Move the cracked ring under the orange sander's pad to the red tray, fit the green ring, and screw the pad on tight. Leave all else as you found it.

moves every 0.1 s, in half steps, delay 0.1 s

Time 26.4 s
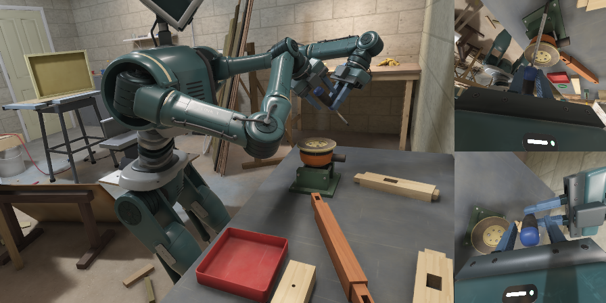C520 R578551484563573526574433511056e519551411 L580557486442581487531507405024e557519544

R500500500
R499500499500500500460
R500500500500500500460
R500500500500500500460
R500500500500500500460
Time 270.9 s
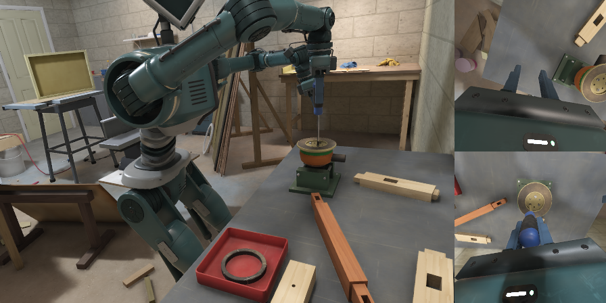C520 R566547468500600500530500595027e516489413 L582570524529595490468500405037e533523597

R500506500500618500500
R501506501499616501500
R501506501497618500500
R501506501497618500500
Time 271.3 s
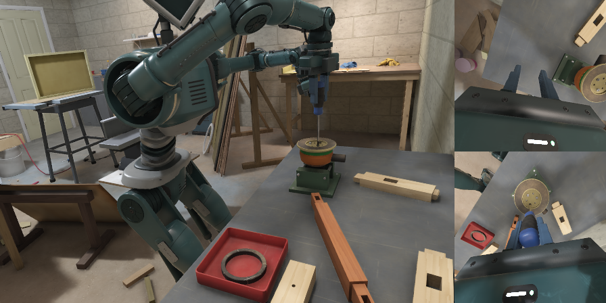C520 R566547468499600500591500541027e515485415 L582570524529595490468500405037e533523597

R501506499500610500500e487474518
R501506499500570500500
R500506500499528499500
R500506500499506499500
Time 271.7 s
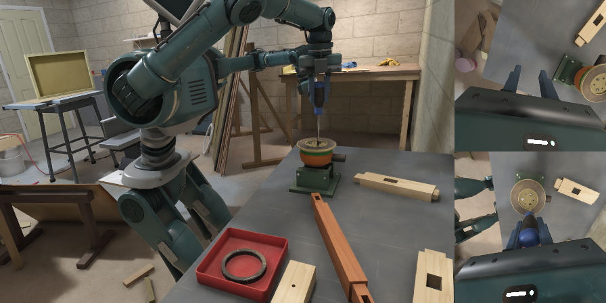C520 R567547468499600500598501481027e512480418 L582570524529595490468500405037e533523597

hold
R501504499
R501498499
R500490500500492500500
R500488500500454500500
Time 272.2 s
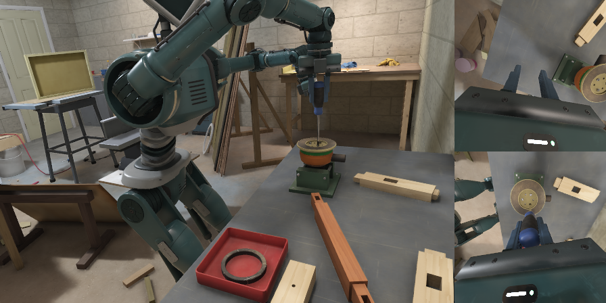C520 R566547468500600500598500480027e512480419 L582570524529595490468500405037e533523597

R500492500500412500500
R500500500500390500500
R500500500500384500500
R500500500500384500500
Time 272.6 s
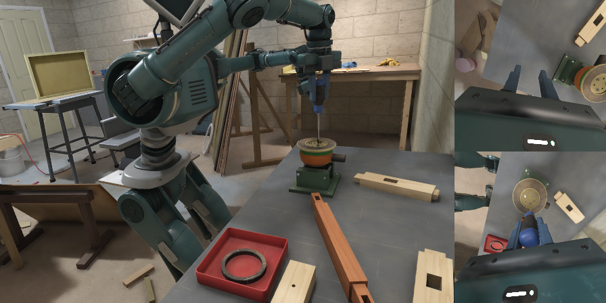C520 R566546468500600500595500531027e514483416 L582570524529595490468500405037e533523597

R500500500500384500500
R500500500500384500500
R500500500500382500500
R500500500500382500500
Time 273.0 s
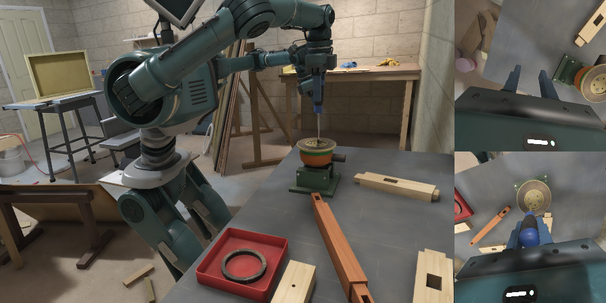C520 R566546468500600499541501591027e516488414 L582570524529595490468500405037e533523597

R500500500501384501500e506516492
R500498500501384501500
R501500499500384500500
R501500499501382499500
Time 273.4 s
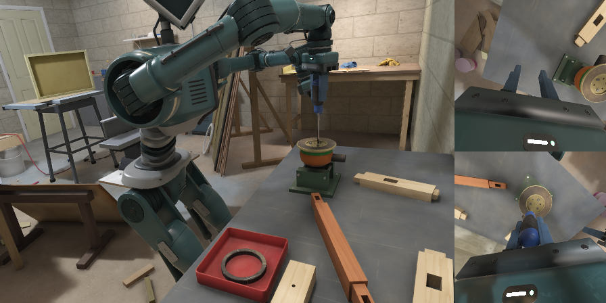C520 R566546468499600500460500592027e518492412 L582570524529595490468500405037e533523597

R500500500500384500500
R500500500500384500500
R499500501500382500500
R500500500500382500500
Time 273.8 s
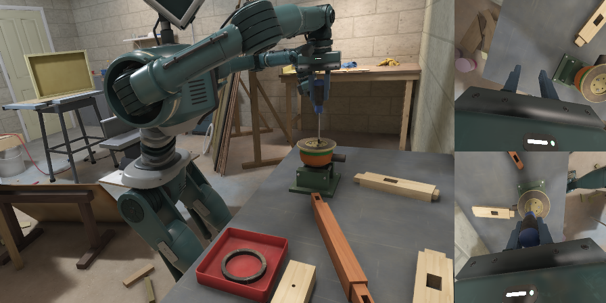C520 R567546468500600500405500532027e519496411 L582570524529595490468500405037e533523597

R500500500500384500500
R500500500500384500500
R500500500500384500500e503508500
R500502500500382500500
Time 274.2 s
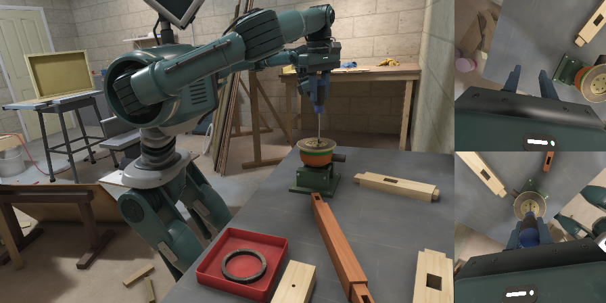C520 R567546468500600500418500442027e520500410 L582570524529595490468500405037e533523597

R500502503500388500500
R499508501500412500500
R500512500500452500500
R500508500500518500500
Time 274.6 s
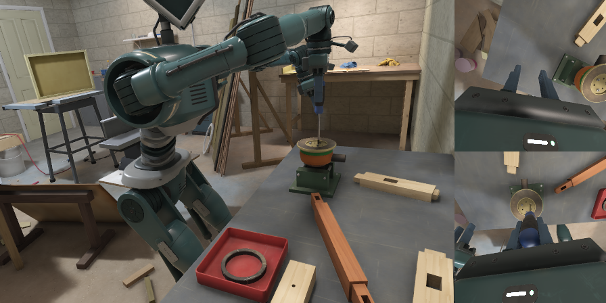C520 R566547468500600500475500403027e521502410 L582570524529595490468500405037e533523597

R501504499500578500500
R500504500500610500500
R501504499500620500500
R500504500500620500500
